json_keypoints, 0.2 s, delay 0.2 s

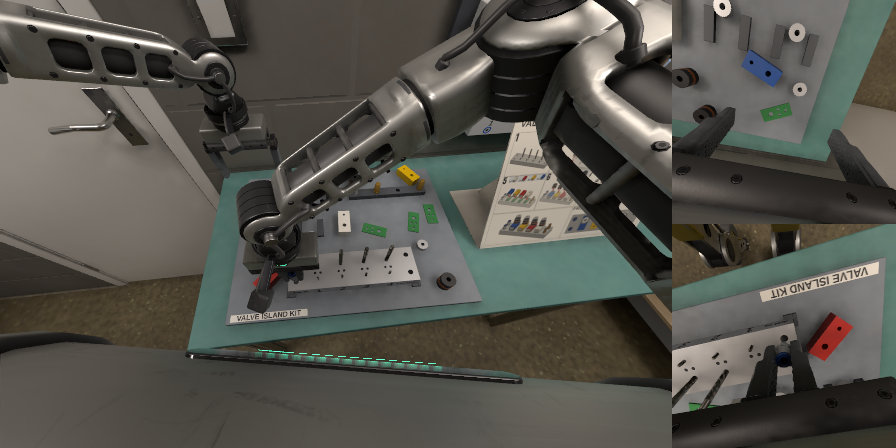R 260 99 904, 0 0 -100, -15 99 0, 16. L 479 221 965, 0 0 -100, -16 99 0, 110. Base. Head 4 57. Camera 110 5 1330, 54 4 -84, 7 -100 0
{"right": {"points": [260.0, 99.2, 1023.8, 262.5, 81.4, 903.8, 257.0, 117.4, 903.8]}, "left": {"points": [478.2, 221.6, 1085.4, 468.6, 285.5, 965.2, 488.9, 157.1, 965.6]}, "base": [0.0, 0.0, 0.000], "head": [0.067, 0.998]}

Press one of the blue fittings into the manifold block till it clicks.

{"right": {"points": [260.2, 99.0, 1019.2, 261.6, 89.3, 899.2, 258.6, 109.3, 899.3]}, "left": {"points": [478.0, 221.6, 1085.7, 468.4, 285.4, 965.5, 488.7, 157.0, 966.0]}, "base": [-0.1, 0.0, 0.000]}
